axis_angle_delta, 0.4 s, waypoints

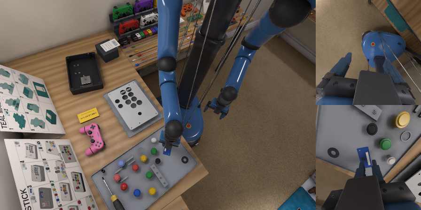R 506 46 842, 0 -1 -100, 23 -97 1, 22. L 180 216 793, 0 0 -100, 0 -100 0, 94. Base. Camera 785 50 1734, -46 -15 -88, -45 89 8

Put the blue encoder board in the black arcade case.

right position: 0.0 0.1 -4.2; rotation: 0.76 -0.62 -0.18 0.2
left position: 0.0 0.0 0.0
base: 0.0 0.0 0.0
